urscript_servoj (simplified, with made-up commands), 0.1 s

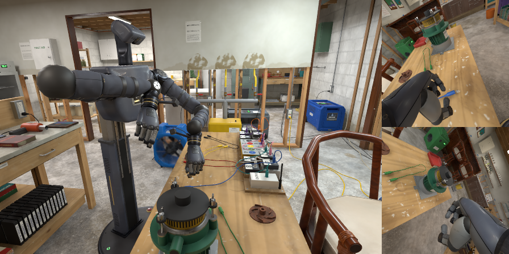R joints 107 54 -108 135 69 -114 110, 396 -291 252, -22 -26 -94, 75 -66 0, 7, tips 18 31 107, 18 64 108, 7 43 74, -10 40 66, -21 39 60. L joints 50 17 -77 96 47 -54 30, 450 -104 51, -17 -14 -97, -66 76 1, 8, tips 18 -31 106, 18 -64 108, 6 -44 74, -10 -40 66, -21 -39 59. Torso joints 737. Base. Camera 873 -814 532, -47 83 -30, 88 48 -3
right: servoj([1.8592, 0.9347, -1.8764, 2.3475, 1.2126, -1.9874, 1.9277])
right: rq_move(236)
right: set_thumb([0.018, 0.031, 0.107])
right: set_index([0.018, 0.064, 0.108])
right: set_middle([0.007, 0.043, 0.074])
right: set_ring([-0.010, 0.040, 0.066])
right: set_little([-0.021, 0.039, 0.060])
left: servoj([0.8794, 0.3015, -1.3441, 1.6672, 0.8218, -0.9498, 0.5219])
left: rq_move(233)
left: set_thumb([0.018, -0.031, 0.106])
left: set_index([0.018, -0.064, 0.108])
left: set_middle([0.006, -0.044, 0.074])
left: set_ring([-0.010, -0.040, 0.066])
left: set_little([-0.021, -0.039, 0.059])
set_torso([0.737])
set_base([0.000, 0.000, 0.0000])

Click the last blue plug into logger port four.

right: set_thumb([0.018, 0.030, 0.106])
right: set_index([0.017, 0.064, 0.108])
right: set_middle([0.007, 0.043, 0.075])
right: set_little([-0.021, 0.039, 0.059])
left: servoj([0.8450, 0.2893, -1.3461, 1.6368, 0.8268, -0.9064, 0.5136])
left: rq_move(232)
set_base([0.000, 0.000, -0.0002])
